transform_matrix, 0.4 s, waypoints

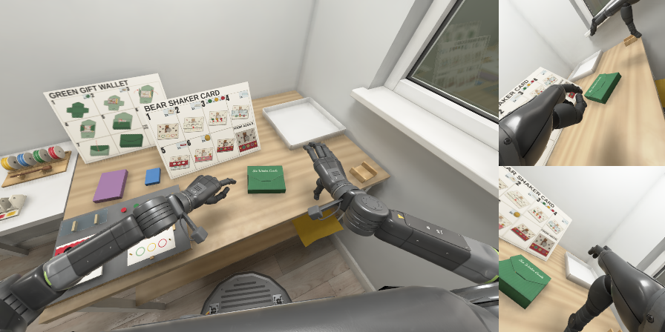R 407 -249 951, 59 5 -81, 80 8 59, 96, tips 15 -36 107, 21 130 107, 4 130 108, -13 131 104, -30 123 86. L 375 51 908, 28 -24 -93, -70 62 -37, 0, tips 33 -78 94, 29 -110 121, 5 -40 64, -10 -37 58, -22 -37 54. Base. Head -7 50. Camera 71 -10 1428, 62 -7 -78, -12 -99 0
right matrix: -0.095 0.804 0.586 0.407 0.995 0.081 0.050 -0.249 -0.007 0.588 -0.809 0.951; gripper: 0.096; thumb: 0.015 -0.036 0.107; index: 0.021 0.130 0.107; middle: 0.004 0.130 0.108; ring: -0.013 0.131 0.104; little: -0.030 0.123 0.086
left matrix: -0.662 -0.696 0.278 0.375 -0.749 0.616 -0.244 0.051 -0.001 -0.370 -0.929 0.908; gripper: 0.000; thumb: 0.033 -0.078 0.094; index: 0.029 -0.110 0.121; middle: 0.005 -0.040 0.064; ring: -0.010 -0.037 0.058; little: -0.022 -0.037 0.054
base: 0.000 0.000 0.000
head: -0.115 0.879

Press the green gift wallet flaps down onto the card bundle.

done
